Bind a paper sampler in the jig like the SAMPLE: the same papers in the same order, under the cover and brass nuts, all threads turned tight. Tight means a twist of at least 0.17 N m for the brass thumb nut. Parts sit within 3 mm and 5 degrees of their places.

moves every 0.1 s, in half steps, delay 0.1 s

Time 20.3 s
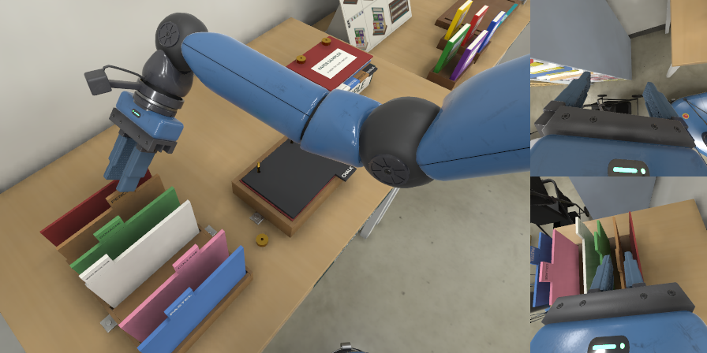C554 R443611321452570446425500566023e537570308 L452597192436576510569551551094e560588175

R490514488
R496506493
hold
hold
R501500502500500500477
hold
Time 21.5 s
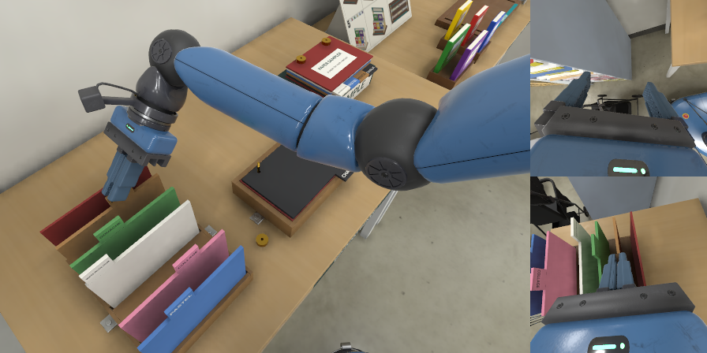C554 R441614318452570446425500566005e536569307 L452597192436576510569551551094e560588175

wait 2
R500488500
R500472500
R500450500
R502436501
R515436508501500504500
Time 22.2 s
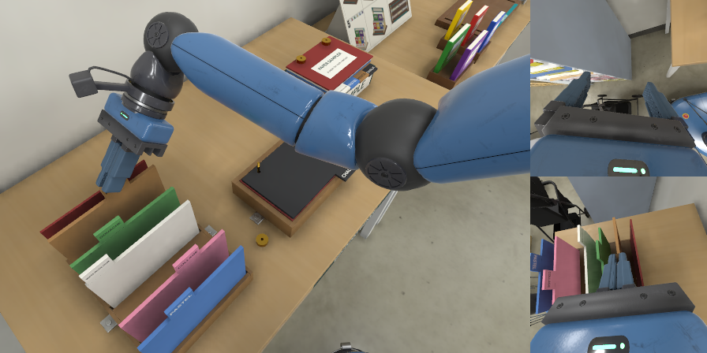C554 R441607318453570446425500566005e536569307 L452597192436576510569551551094e560588175

R533446519504500507500
R556462533510500512500
R575474547513500517500
R587482553514500519500
R589486555516500518500
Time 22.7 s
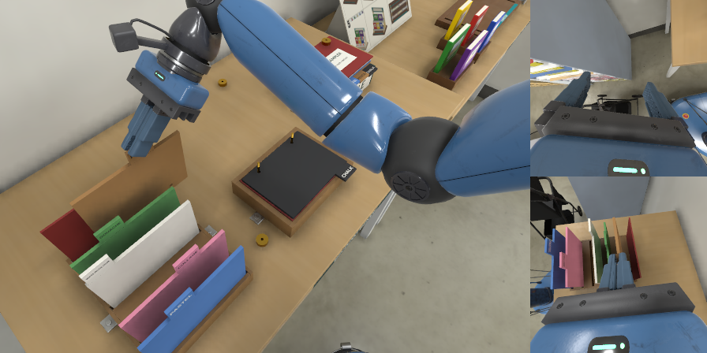C554 R455595327445569453426486566005e545575306 L452597192436577510569551551094e560588175

R588490551516498518500
R585494546516498520500
R582498538519500521500
R581504528520500523500
R578510516522500525500
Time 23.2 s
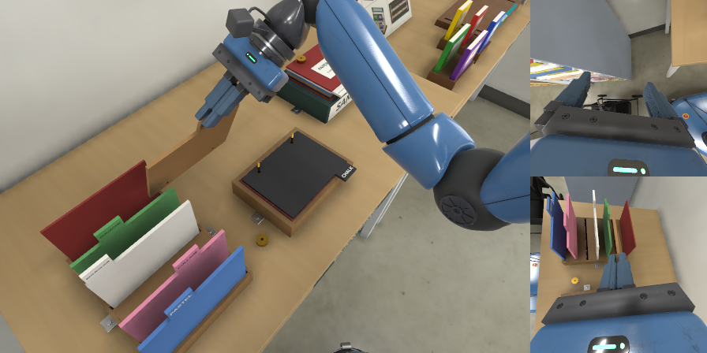C554 R479593339432564465431461561005e563584302 L452597192436577510569551551094e560588175

R575516505522500525500
R572522497522498525500
R569526494523498527500
R567530494523500529500
R565532495523500527500
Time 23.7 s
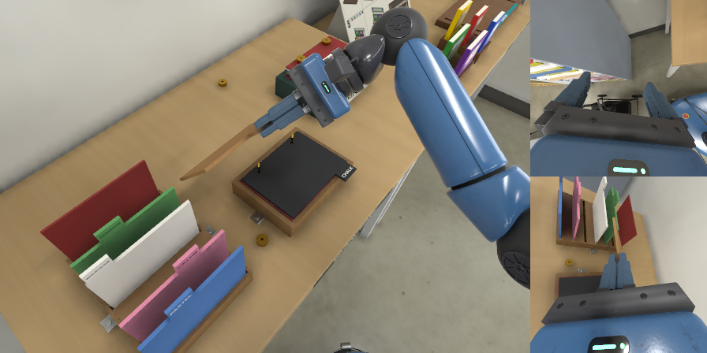C554 R500599340418552477444433549005e580590286 L452597192436576510569551551094e560588175

R564534498525500526500
R563536500525500526500
R561538501523500527500
R557540502523498527500
R555542502525498528500
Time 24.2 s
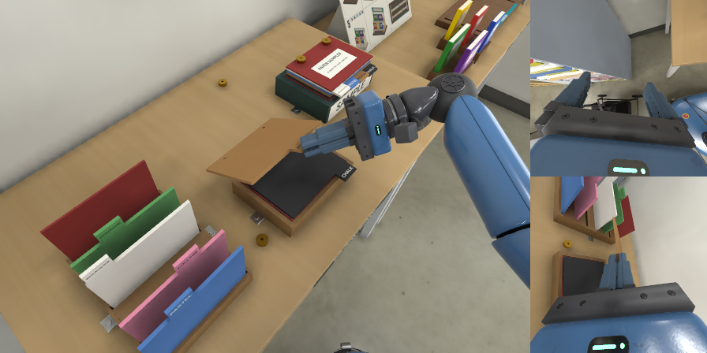C554 R517609339406533487465412532005e587591269 L452597192436576510569551551094e560588175

R554542507525500528500
R550544508525500526500
R547542509524500524500
R538542509518500520500
R528540508515500514500
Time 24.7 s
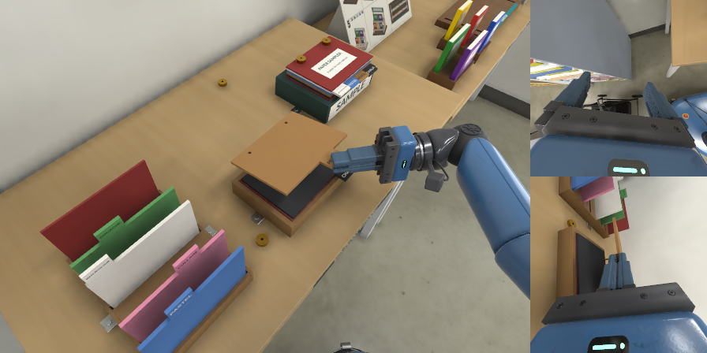C554 R532621341401510492489401510005e585591269 L452597192436576510569551551094e560588175

R516538504509500510500
R507532502504500505500
R502522499
R500514500
hold
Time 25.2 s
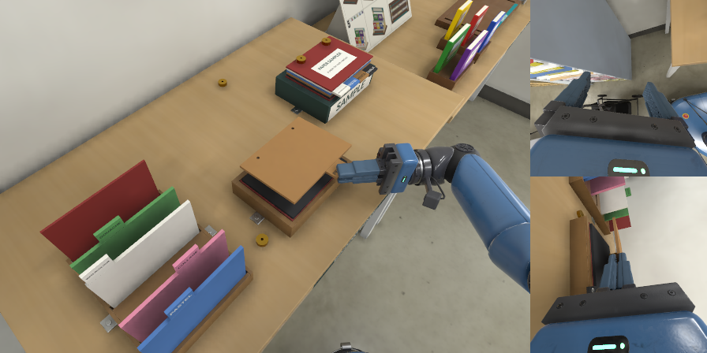C554 R535630342400504492495400505005e586591275 L452597192436576510569551551094e560588175

hold
hold
R502504499502498501500
R502508499
R502508499501500502500
R500510500
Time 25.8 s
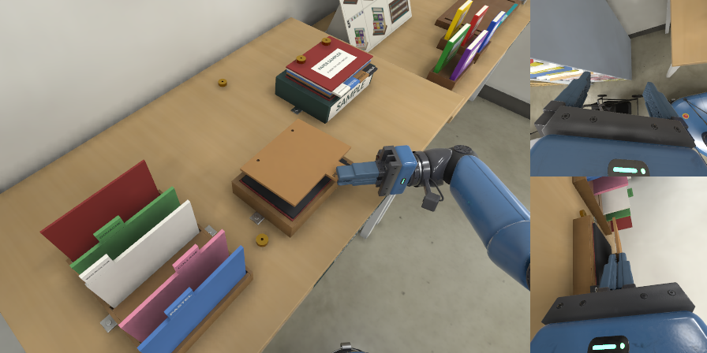C554 R535631342400504492495400504005e586591277 L452597192436576510569551551094e560588175

R500512500500500500500
R500514500499500496500
R500516500496500495500
R500514500497500497500
R500510500497500497500
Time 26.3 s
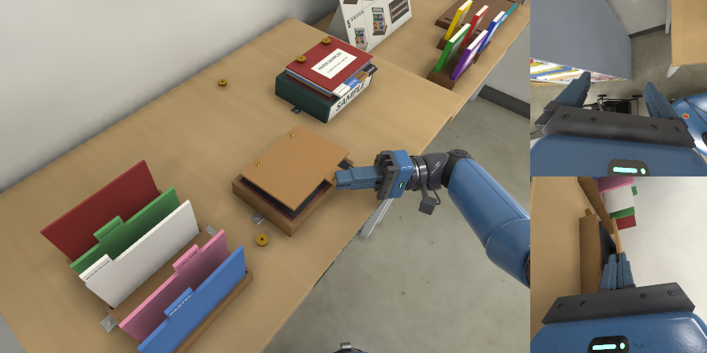C554 R535635342401506492493400505005e586591278 L452597192436576510569551551094e560588175

R500508500497500497510
R500504500498500499509
hold
hold
hold
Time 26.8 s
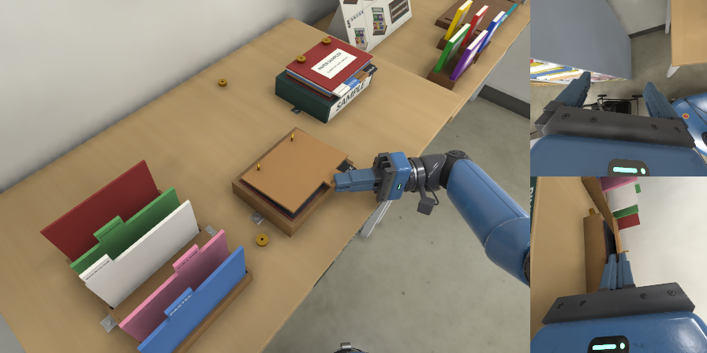C554 R535637342401508492491401508005e586591279 L452597192436576510569551551094e560588175

hold
hold
hold
R510500497
R518500497
R522508496496500495500
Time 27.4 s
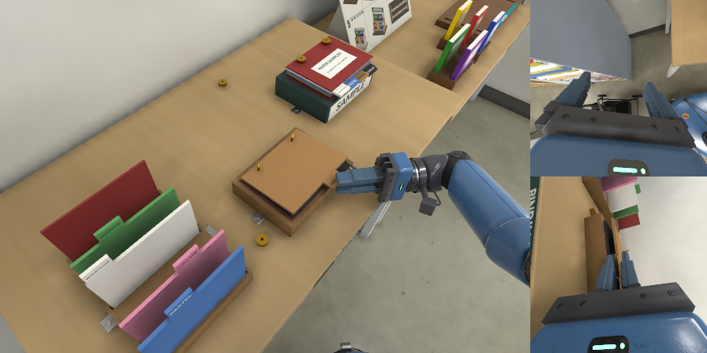C554 R536637342401508492491401508014e586591279 L452597192436576510569551551094e560588175

R524514497491500490500
R532510495491500490500
R536500493493500490500
R522480498492500488500
R503458503489500484510
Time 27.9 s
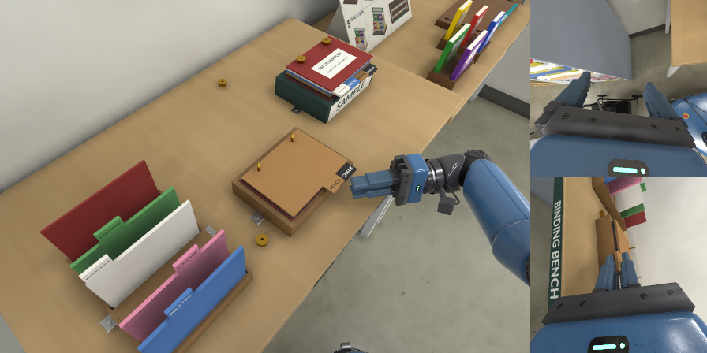C554 R544638340402516491483403515014e586591278 L452597192436576510569551551094e560588175

R490444507484502480500
R484436511482502474500
R480436516481502472500
R475442516479504473500
R469450509480504475500
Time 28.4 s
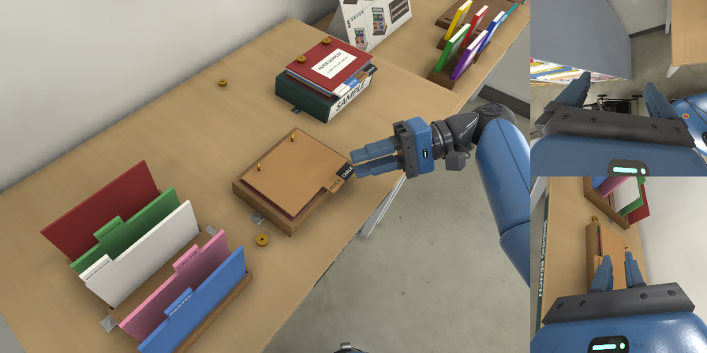C554 R541623343408537489462413530024e585591272 L452597192436576510569551551094e560588175

R464456498480502475500
R459464481479502473500
R452470466479502473500
R446478453479502473500
R441484443479504473500
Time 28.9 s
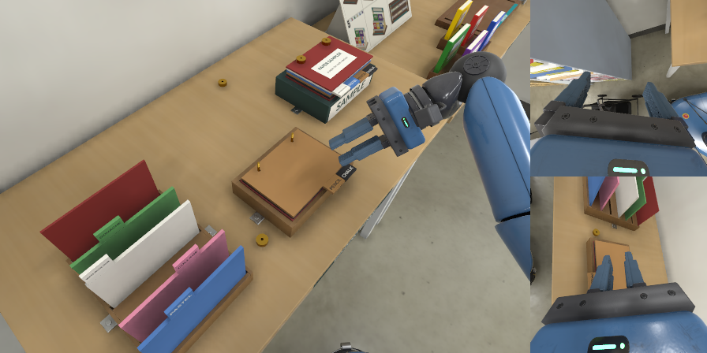C554 R529612339420557481442433547024e586591272 L452597192436576510569551551094e560588175

R439486437479504473500
R438486433477502473500
R438488433477502473500
R438488433479502473500
R438488433479502473500
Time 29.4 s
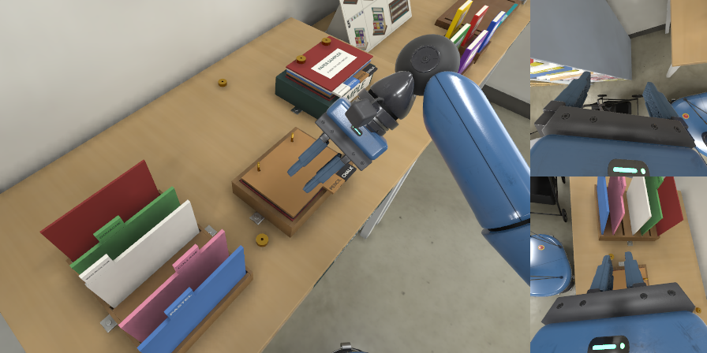C554 R512609321436571471429462560024e587591272 L452597192436576510569551551094e560588175

R438488431479502473500
R438488433479502473500
R441490434480502475500
R447500441484502480500
R453512449487502485500
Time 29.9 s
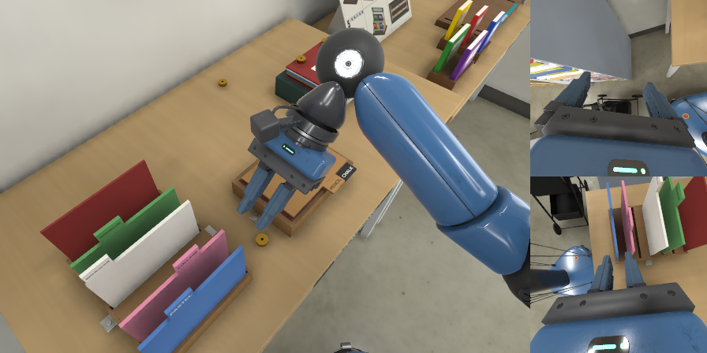C554 R494606303455579458425492566024e579590281 L452597192436576510569551551094e560588175

R463526459491500490500
R474534468
R483530478
R490520488
R496510495
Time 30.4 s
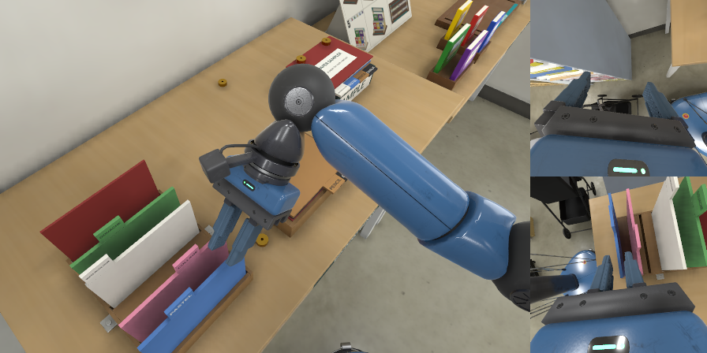C554 R486613294460579454425500566024e575590281 L452597192436576510569551551094e560588175

hold
hold
hold
R494510493
R490520486
R487526483
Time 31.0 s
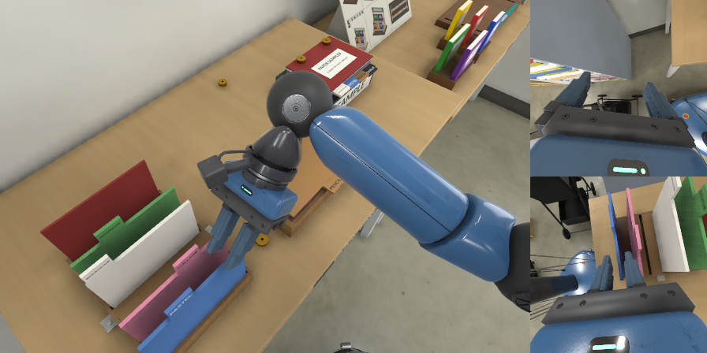C554 R485615293459579454425500566024e576590281 L452597192436576510569551551094e560588175

R487528483500502500500
R490524486
R493516490
hold
hold
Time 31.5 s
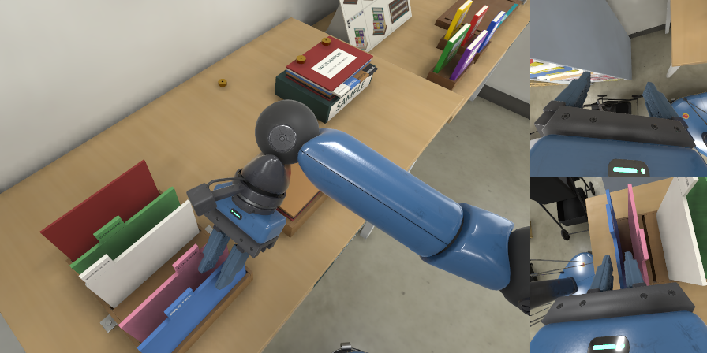C554 R482621289459579454425500567024e576590280 L452597192436576510569551551094e560588175

R500500500500500500476
R500500500
hold
hold
hold
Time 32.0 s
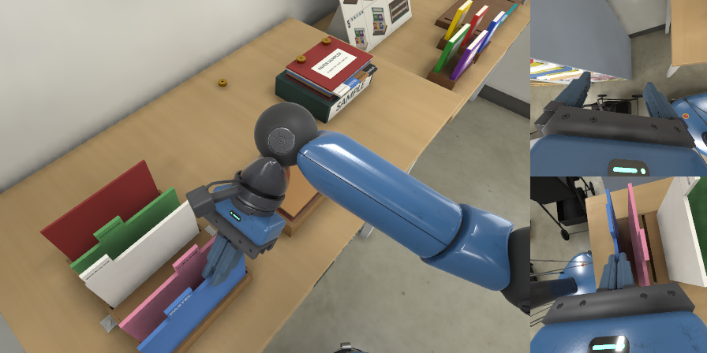C554 R482622289459579454425500567006e576590280 L452597192436576510569551551094e560588175

hold
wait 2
R498486501
R498470501
R500452500
R502438501
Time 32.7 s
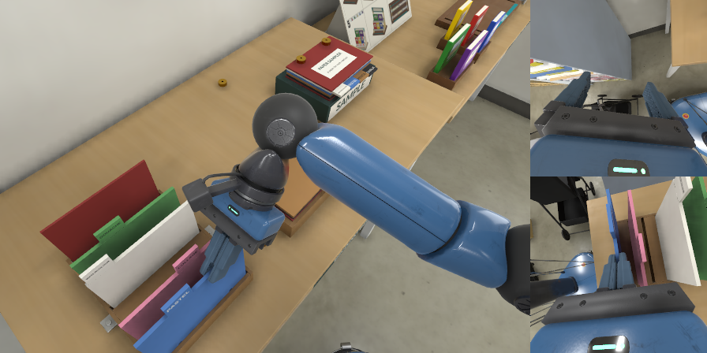C554 R482617289460579454425500566006e575590281 L452597192436576510569551551094e560588175

R516438510501500504500
R531446520504500507500
R553460536510500512500
R571474550513500517500
R582482557516500518500
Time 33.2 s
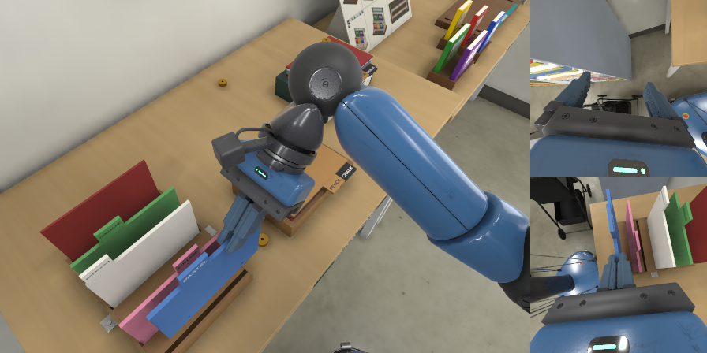C554 R491603295454579459426491567006e577590280 L452597192436577510569551551094e560588175

R585486560516498518500
R580490559516498520500
R573492562518500520500
R561498563519500521500
R548502563521500523500
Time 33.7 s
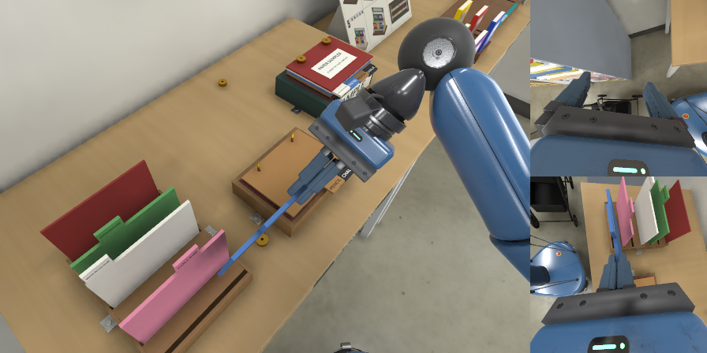C554 R513600312439574471430467563006e589591270 L452597192436576510569551551094e560588175

R534508565521500523500
R523514568522500525500
R511520570523500527500
R504522570525500526500
R503524566525502528500
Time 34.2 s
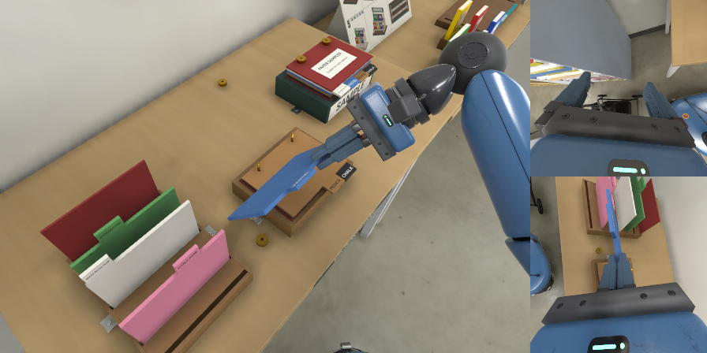C554 R520603330423562485441439552006e589590266 L452597192436576510569551551094e560588175

R506526561523502529500
R510526553523500527500
R514526546525500526500
R517530537525500526500
R519532530525500526500
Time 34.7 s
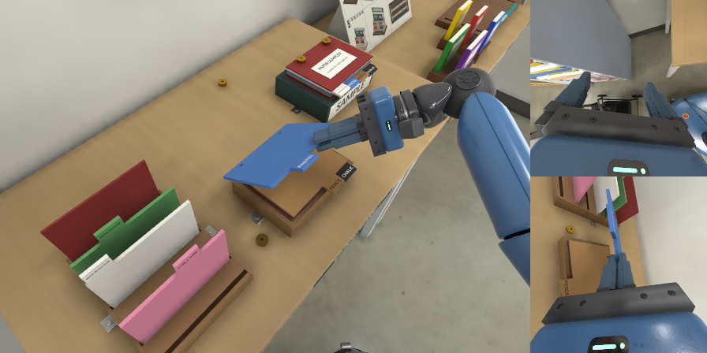C554 R522611345409542498460415535006e587591267 L452597192436576510569551551094e560588175

R523532520523500527500
R527534515523500529500
R528534510525500526500
R529534506524500524500
R524534503519500521500
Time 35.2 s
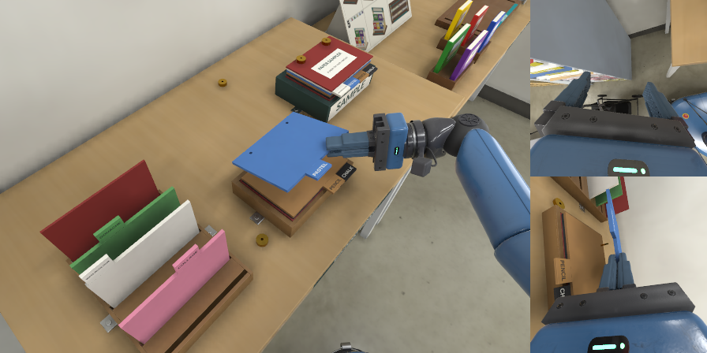C554 R530620350402517505484402514006e586591269 L452597192436576510569551551094e560588175

R518534503513500517500
R509532503509500510500
R504530501
R500522500
R499514498500500500500
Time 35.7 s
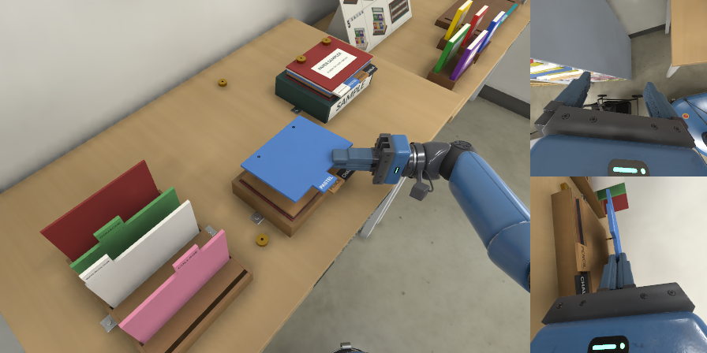C554 R533629351400505506495400504006e586591275 L452597192436576510569551551094e560588175

R499506498
hold
R500500500501500502500
hold
R500498500
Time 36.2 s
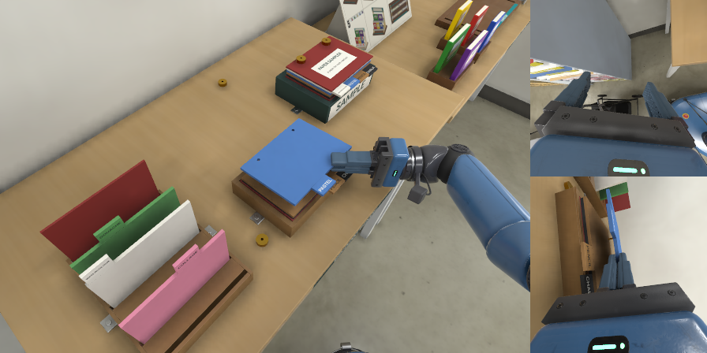C554 R533631351400505506495400504006e586591276 L452597192436576510569551551094e560588175

hold
R500502500
R500508500501500502500
R501510502
R501512502499500498500
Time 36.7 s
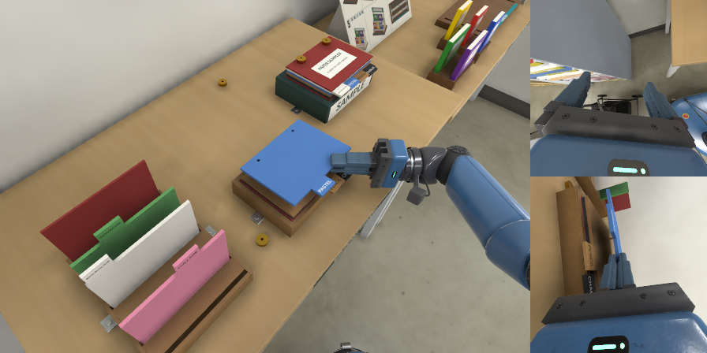C554 R533632351400504506496400504006e586591277 L452597192436576510569551551094e560588175

R500512500496500495500
R500510500493500492500
R500508500493500492500
R499506498494500495510
R500502500498500499508
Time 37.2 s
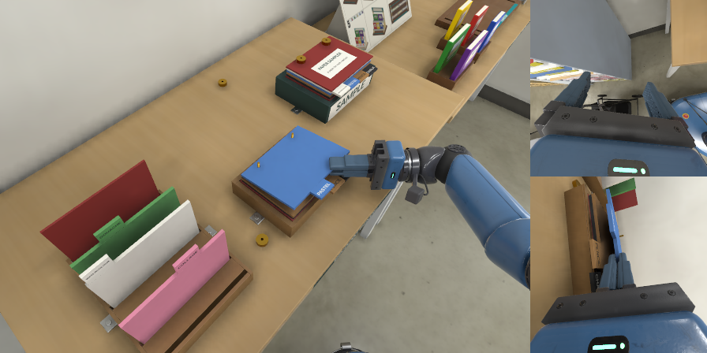C554 R533635351401511506490401509006e586591277 L452597192436576510569551551094e560588175

R500500500
hold
hold
hold
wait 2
R513500496
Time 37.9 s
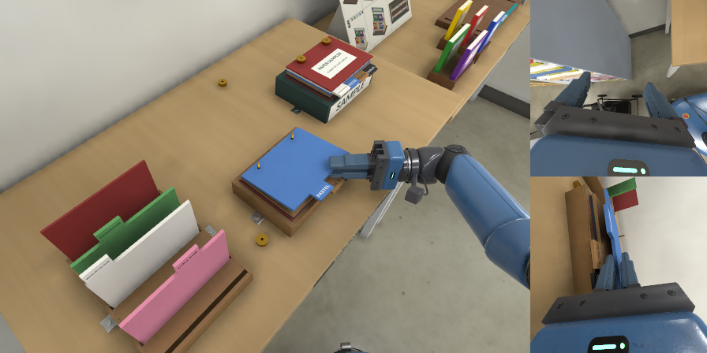C554 R533635351401511506490401509014e586591277 L452597192436576510569551551094e560588175

R527502492
R536498489
R537492491498500499500
R522476496494500493500
R504460499488500487510
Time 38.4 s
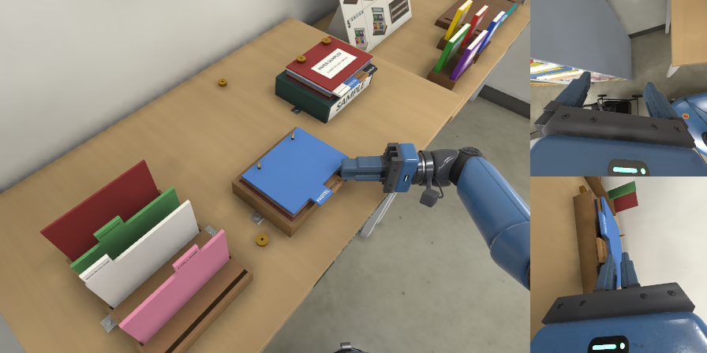C554 R540635349401512506489401510014e586591276 L452597192436576510569551551094e560588175

R491446505482500480500
R484438511479500477500
R480440516478498475500
R476446518478498475500
R471452513478500475500
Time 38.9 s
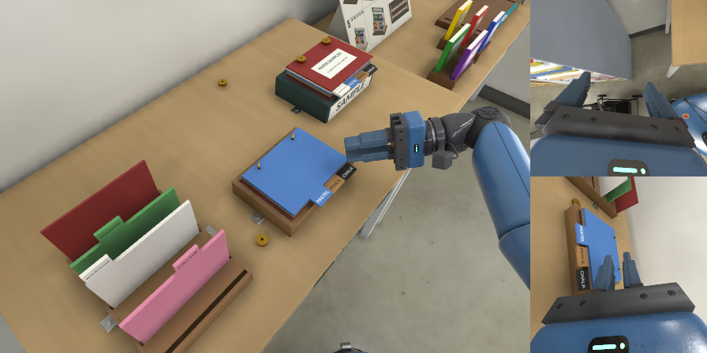C554 R538621351405531501471408526024e585591272 L452597192436576510569551551094e560588175

R466458504476500476500
R456466492476500476500
R444472481479500477500
R434480470479498477500
R428488461478498475500
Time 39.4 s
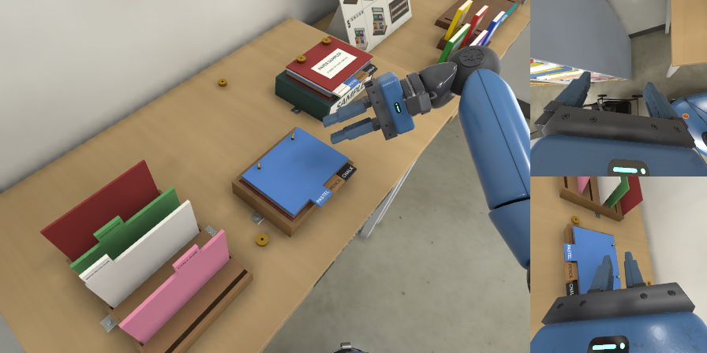C554 R526610351415552492450425545024e586591277 L452597192436576510569551551094e560588175

R422492457478500475500
R419494453477500478500
R419494451477500478500
R419494451479500477500
R419494451479500477500
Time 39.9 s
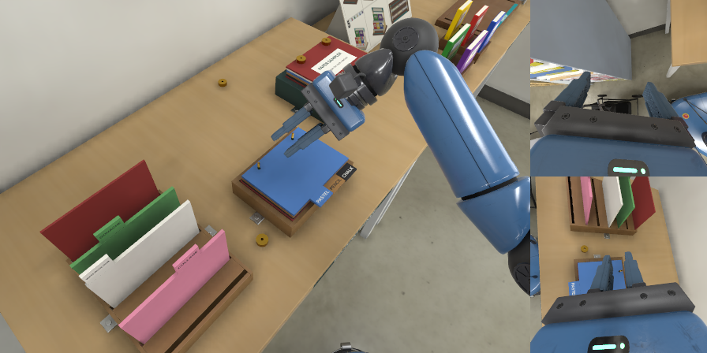C554 R504608339429567479435450558024e582590283 L452597192436576510569551551094e560588175

R419494451478500475500
R419492451478500475500
R419492451477498478500
R420494451477498478500
R425496452479500479500
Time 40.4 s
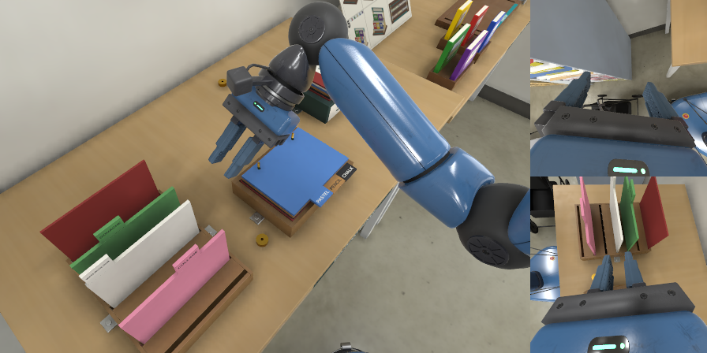C554 R481606325446575463427479565024e567587294 L452597192436576510569551551094e560588175

R432504456484500482500
R444514460488500487500
R458526465494500493500
R470534471498500499500
R484528480
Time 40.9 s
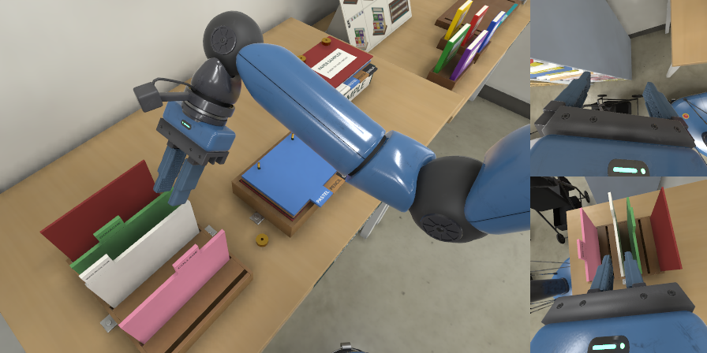C554 R464609314458577452425500566024e553582298 L452597192436576510569551551094e560588175

R490518488
R496508495
hold
hold
R496510493
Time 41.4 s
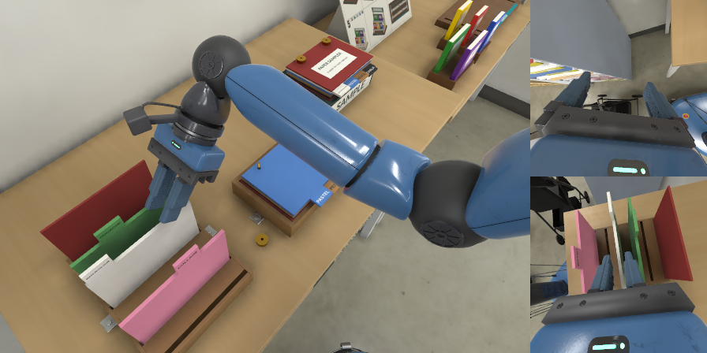C554 R461614310457577452425500566024e552582296 L452597192436576510569551551094e560588175

R490522486
R487528483
R484526482
R487522485
R493514490
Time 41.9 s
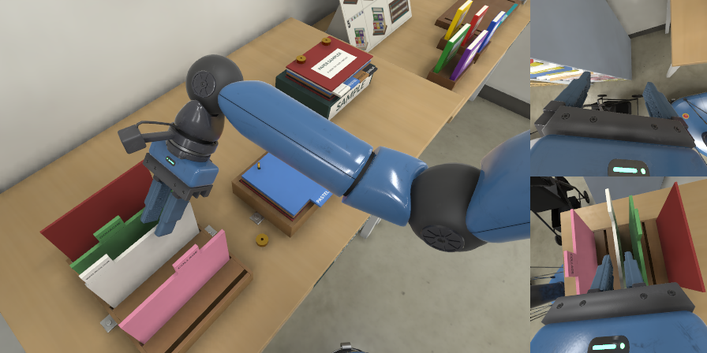C554 R458619307457576452425500566024e552582295 L452597192436576510569551551094e560588175

R496508495
hold
hold
R500498500500500500476
hold
hold
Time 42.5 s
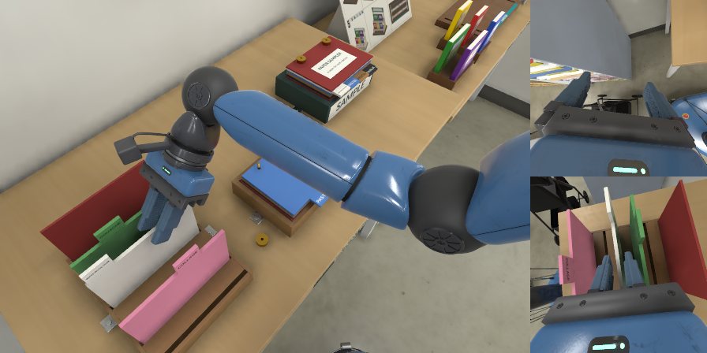C554 R457621306457576452425500566024e551582295 L452597192436576510569551551094e560588175

hold
hold
hold
hold
hold
R500488500
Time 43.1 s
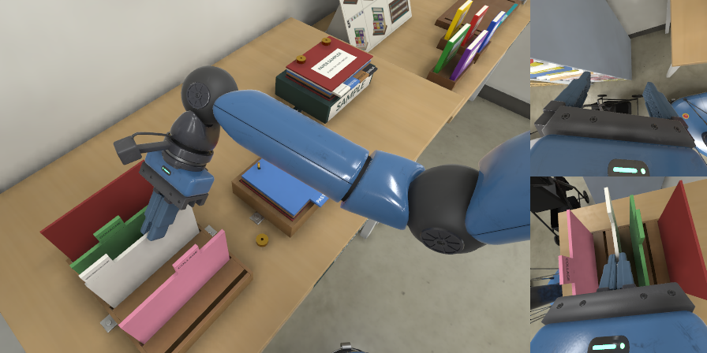C554 R457621306457576452425500566005e551582295 L452597192436576510569551551094e560588175

R500472500
R500450500
R502436501
R516436510503500503500
R529446520506500507500
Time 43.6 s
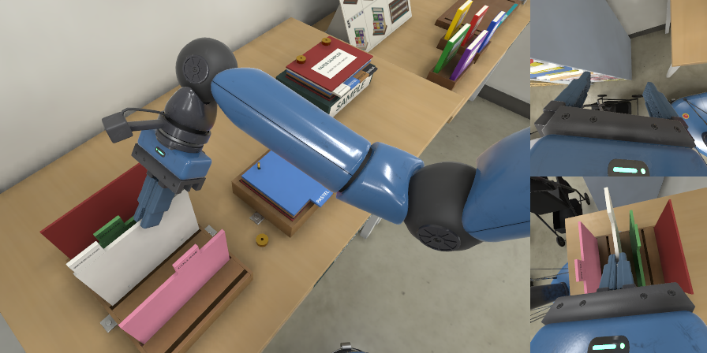C554 R457610306457577452425499566005e550581295 L452597192436576510569551551094e560588175

R553462536510500512500
R572474552513500517500
R582480557514500519500
R584484558516500518500
R584490556516500520500
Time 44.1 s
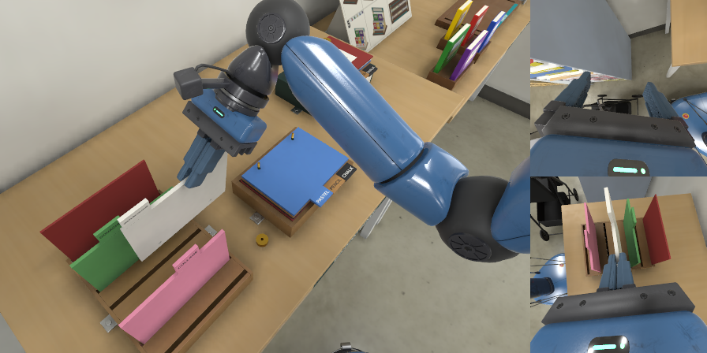C554 R475601318446575462427481566005e562586294 L452597192436576510569551551094e560588175

R579494556516498520500
R572496552519498521500
R564500546521500523500
R556508540521500523500
R548512536522500525500
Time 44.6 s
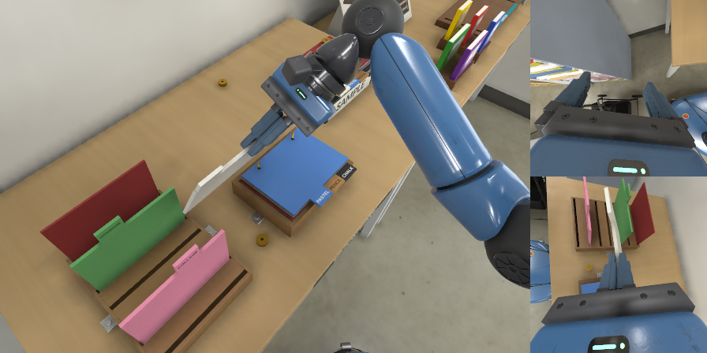C554 R495600332432569475433455559005e577590287 L452597192436576510569551551094e560588175

R541518534523500527500
R538522530523500527500
R538524528523500527500
R537526526525502528500
R539528524525502528500
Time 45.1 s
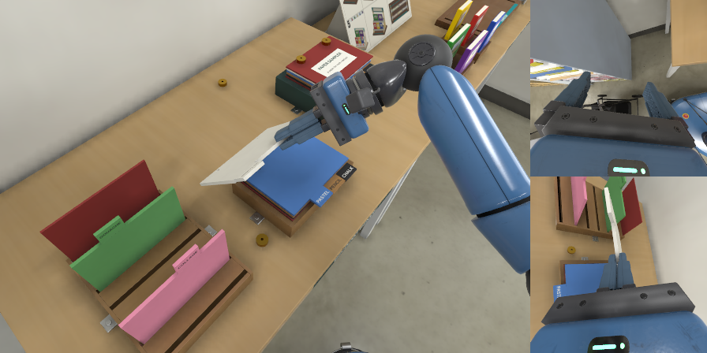C554 R507606341416553488448428546005e585591276 L452597192436576510569551551094e560588175

R539528520525500526500
R541530517525500526500
R542532515523500527500
R543532510523500527500
R544532508525500526500
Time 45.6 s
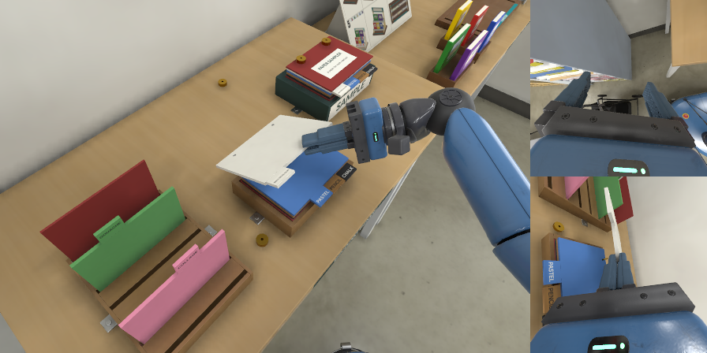C554 R518614346405531499470409527005e587591268 L452597192436576510569551551094e560588175

R543534506525500526500
R541534504522498525500
R533534505519500521500
R524534503515500516500
R513534502509500510500
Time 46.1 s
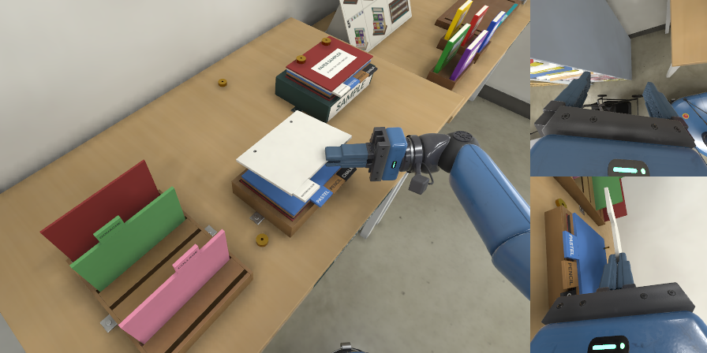C554 R529624347400508503492401507005e586591270 L452597192436576510569551551094e560588175

R506532500
R502524499
R500514500502500499500
hold
R500500500
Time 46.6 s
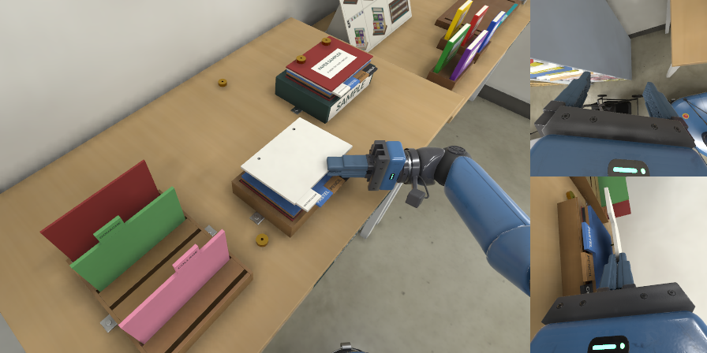C554 R531631347400505503495400504005e586591274 L452597192436576510569551551094e560588175

hold
hold
R500502500499498502500
R499508498
R500510500
R500510500
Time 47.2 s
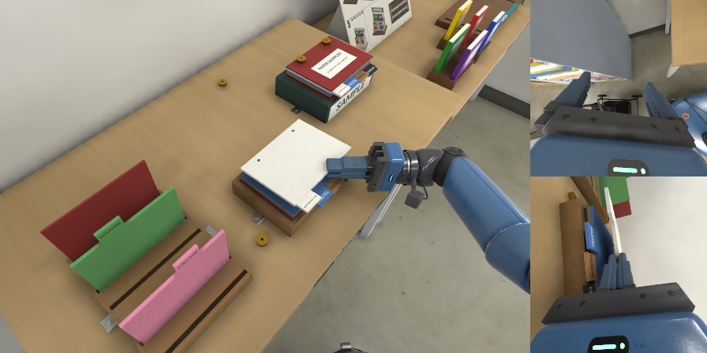C554 R530632347400505502496400505005e586591276 L452597192436576510569551551094e560588175

R500508500497500497500
R500506500493500492500
R500502500493500492500
R499502498494500493510
R500500500497500497509
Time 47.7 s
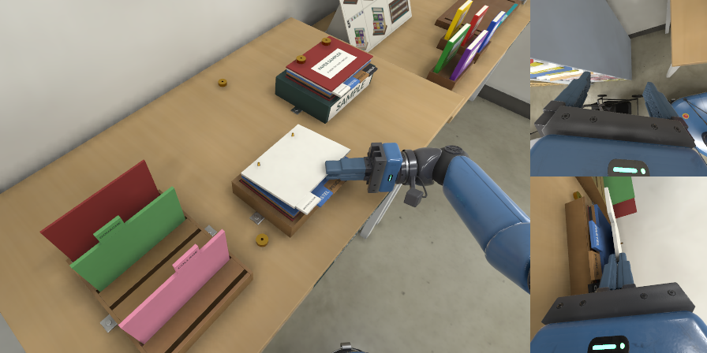C554 R530634348401510502490401509005e586591276 L452597192436576510569551551094e560588175

R500500500
hold
hold
hold
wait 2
R513500496
